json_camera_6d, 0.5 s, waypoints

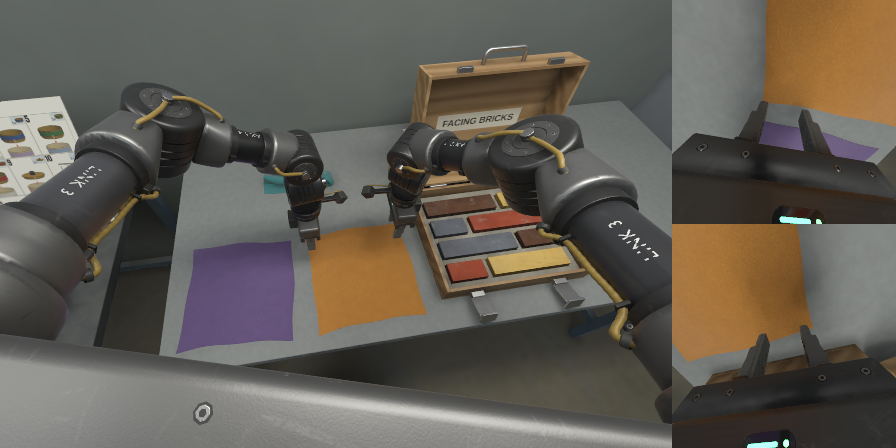R 158 5 847, 0 55 84, -11 -83 55, 44. L -68 35 831, 0 54 84, 16 83 -54, 44. Base. Head 7 57. Camera 778, 0 -54 -84
{"right": {"position": [0.158, 0.005, 0.847], "rotation": [-0.994, 0.088, -0.060, -0.107, -0.831, 0.546], "gripper": 0.044}, "left": {"position": [-0.068, 0.035, 0.831], "rotation": [0.988, -0.130, 0.087, 0.157, 0.829, -0.537], "gripper": 0.044}, "base": [0.000, 0.000, 0.000], "head": [0.121, 0.999]}

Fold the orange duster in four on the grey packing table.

{"right": {"position": [0.154, 0.000, 0.868], "rotation": [-0.988, 0.128, -0.084, -0.153, -0.832, 0.533], "gripper": 0.044}, "left": {"position": [-0.063, 0.036, 0.846], "rotation": [0.988, -0.130, 0.087, 0.157, 0.829, -0.536], "gripper": 0.041}, "base": [0.000, 0.000, 0.000], "head": [0.123, 0.998]}
